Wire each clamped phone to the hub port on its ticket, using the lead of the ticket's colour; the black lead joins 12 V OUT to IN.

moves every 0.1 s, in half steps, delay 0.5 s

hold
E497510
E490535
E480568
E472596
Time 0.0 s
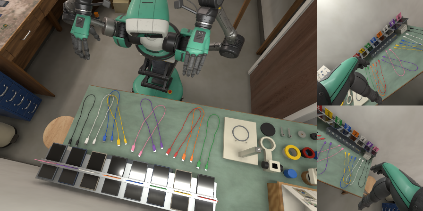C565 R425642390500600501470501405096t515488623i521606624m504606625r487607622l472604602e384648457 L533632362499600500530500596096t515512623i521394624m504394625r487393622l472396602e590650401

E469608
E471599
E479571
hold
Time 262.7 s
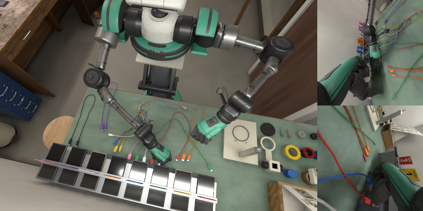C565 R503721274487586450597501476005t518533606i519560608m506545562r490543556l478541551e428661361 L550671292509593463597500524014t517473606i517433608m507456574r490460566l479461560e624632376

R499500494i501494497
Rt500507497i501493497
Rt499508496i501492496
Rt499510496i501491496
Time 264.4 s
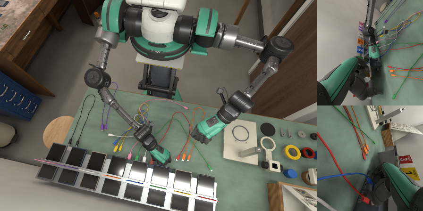C565 R503720272487586450597501476005t518533606i518560608m506545562r490543556l478541551e429661360 L550671292509593463597500524014t517473606i517433608m507456574r490460566l479461560e624632376

hold
R494500491
hold
hold
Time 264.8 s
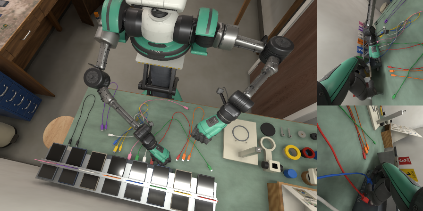C565 R502720272487583446597501478005t518533607i519560608m506545563r490543556l478541551e428662361 L550671292509593463597500524014t517473606i517433608m507456574r490460566l479461560e624632376

R496502491494498501500
R496502491488496503500
R496502493486496503500
R496502493488498503500
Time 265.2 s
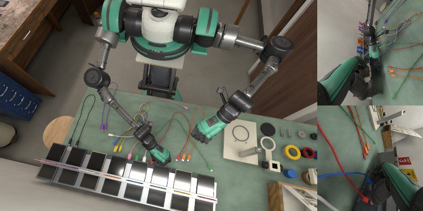C565 R502720272487583446598501478005t519533606i519560608m506545563r490543556l478541551e428662361 L550671292509593463597500524014t517473606i517433608m507456574r490460566l479461560e624632376

R496502491490498502500
hold
R496502491
hold
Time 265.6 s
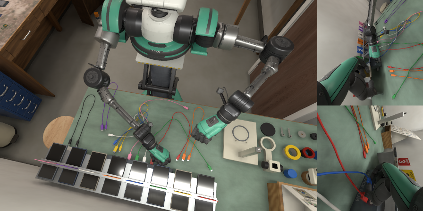C565 R502720271487580441598501480005t519533606i519560608m506545563r490543556l478541551e428662361 L550671292509593463597500524014t517473606i517433608m507456574r490460566l479461560e624632376

hold
hold
R496500493t500511495i502489495 L508502500
R497500497t499500500i500499500 L521500502
R498500498t500499500i500501500 L534500505
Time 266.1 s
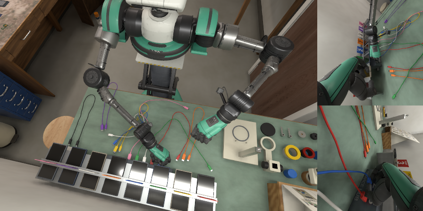C565 R502720271487577437598501481005t519533606i519559608m506545563r490543556l478541551e427663362 L550671292509593463597500524014t517473606i517433608m507456574r490460566l479461560e624632376

R500500500t500498500i499502500 L545500508
R501498504t500497500i499502500 L554500513
R501494506t500497500i499503500 L558498514
R500486508t499493500i499506500m500499504r500498503l500500502 L554498513502500500500
R496478511t498496500m500500506r500497504l500499503 L545500508
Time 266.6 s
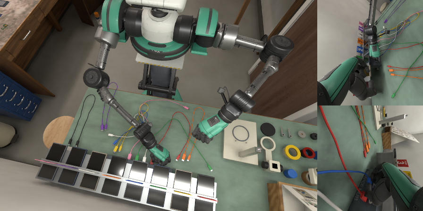C565 R502720271487577437598501481005t519533607i520559608m506545563r490543556l478541551e427663362 L552671293509593463597500524014t517473606i517433608m507456574r490460566l479461560e624632377

R488468519m500500506r500498506l501497504 L532500505
R473462526m500500506l501498505 L522500505
R449468530m500499505l500500503
R427478533500500500500r500500502l500500503e427482533
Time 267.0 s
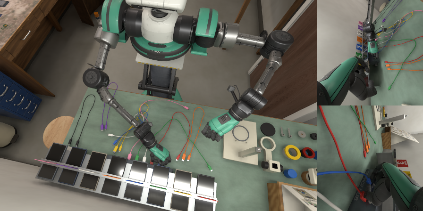C565 R502719271487577437598501481009t519530606i518562608m506545563r490543556l478541551e426663362 L563671295509593463597500524014t517473606i517433608m507456574r490460566l479461560e627632386

R409486534500502500500r500500502e419480542 L498498500
R398492537502504502500m500500501r500500502l501500502
R391496536505506503500r500500502
R391496536507510503500r500500502
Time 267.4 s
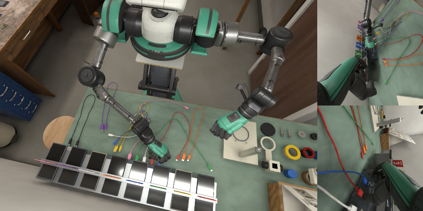C565 R499713275487576437598501481015t517526606i518567608m506545570r490540562l479539556e420661364 L570671297509593464597500524014t517473606i517433608m507456574r490460566l479461560e628632391

R393496536507514505500l500500501
R395496534510516506500
R401498532509514504500
R410500530507512505500e463474547
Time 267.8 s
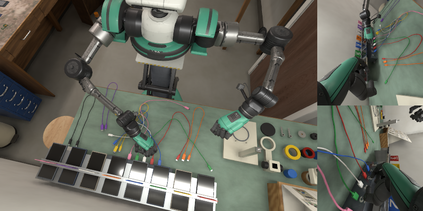C565 R481710282486576437598501480015t517526606i518567608m506544574r490540564l478539559e403658372 L571671297509593464597500524014t517473606i517433608m507456574r490460566l479461560e628633391

R422506526507510505500
R433512521505508503500
R450524515504506501500
R468532511502504502500
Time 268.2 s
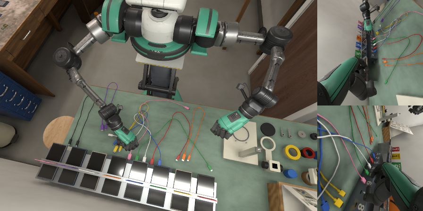C565 R457709290478579442596505471015t517526606i518567608m506544574r490540566l478539560e390654385 L571671297509593464597500524014t517473606i517433608m507456574r490460566l479461560e628632391

R483530506
R494524501
R500514500
hold
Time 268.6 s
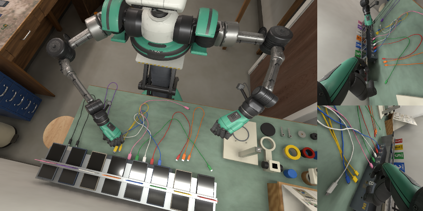C565 R440710296472581448593509464015t517526606i518567608m506544574r490540566l478539560e383650394 L571671297509593464597500524014t517473606i517433608m507456574r490460566l479461560e628632391

hold
R505500497499500496500t499498500i499503500
R513502493498500492500t499492500i499508499
R520504487495500489500t498487504i498513503
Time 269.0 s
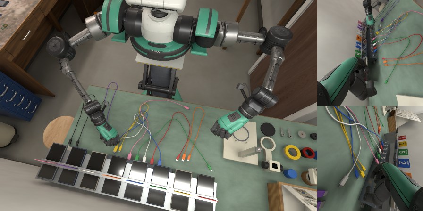C565 R435716297471581449592510463015t517526606i518567608m506544574r490540566l478539560e383651397 L570671297509593464597500524014t517473606i517433608m507456574r490460566l479461560e628632391

R527504484495500485500t498485511i498516512
R529504483494500481500t499486516i499513517
R529506483494500481500t501491513i500507512
R522504487495500487500t502494507i500504505
